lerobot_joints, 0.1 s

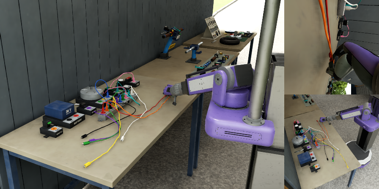R joints 49 65 53 -90 -9 31, 446 -541 23, -15 -80 -58, 97 -24 7, 0, tips 18 35 104, 18 62 105, 7 33 72, -8 28 67, -17 31 58. Torso joints 693. Base. Camera 62 1402 805, 27 -89 -37, -95 -30 1
{"j1.pos": 49.0, "j2.pos": 64.6, "j3.pos": 52.5, "j4.pos": -90.3, "j5.pos": -9.3, "j6.pos": 31.4, "grip.pos": 0, "thumb_x.pos": 17.5, "thumb_y.pos": 34.9, "thumb_z.pos": 103.8, "index_x.pos": 18.3, "index_y.pos": 61.9, "index_z.pos": 104.6, "middle_x.pos": 6.7, "middle_y.pos": 32.5, "middle_z.pos": 72.1, "ring_x.pos": -8.1, "ring_y.pos": 28.4, "ring_z.pos": 66.7, "little_x.pos": -16.9, "little_y.pos": 30.7, "little_z.pos": 58.4, "t1.pos": 693.1, "forward.pos": 0.0, "left.pos": 0.0, "turn_left.pos": 0.0}

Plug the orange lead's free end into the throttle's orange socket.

{"j1.pos": 49.0, "j2.pos": 64.6, "j3.pos": 52.7, "j4.pos": -90.6, "j5.pos": -9.4, "j6.pos": 31.7, "grip.pos": 0, "thumb_x.pos": 17.7, "thumb_y.pos": 37.1, "thumb_z.pos": 102.5, "index_x.pos": 18.5, "index_y.pos": 59.1, "index_z.pos": 103.6, "middle_x.pos": 6.7, "middle_y.pos": 33.3, "middle_z.pos": 74.0, "ring_x.pos": -8.2, "ring_y.pos": 28.5, "ring_z.pos": 65.5, "little_x.pos": -16.6, "little_y.pos": 31.2, "little_z.pos": 59.8, "t1.pos": 693.2, "forward.pos": 0.0, "left.pos": -0.2, "turn_left.pos": 0.0}
